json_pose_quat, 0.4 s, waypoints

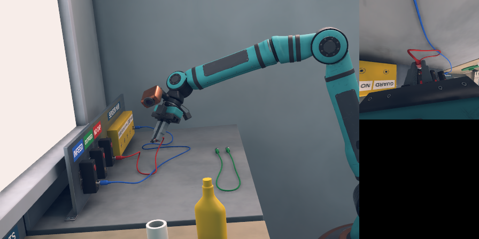R 803 203 89, 27 59 -76, -91 42 0, 12. Camera 123 1679 507, 36 -91 -22, -93 -35 -10
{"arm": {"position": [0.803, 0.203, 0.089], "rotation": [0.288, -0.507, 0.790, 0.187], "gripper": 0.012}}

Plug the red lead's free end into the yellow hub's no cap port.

{"arm": {"position": [0.851, 0.173, 0.090], "rotation": [0.325, -0.289, 0.894, 0.106], "gripper": 0.002}}
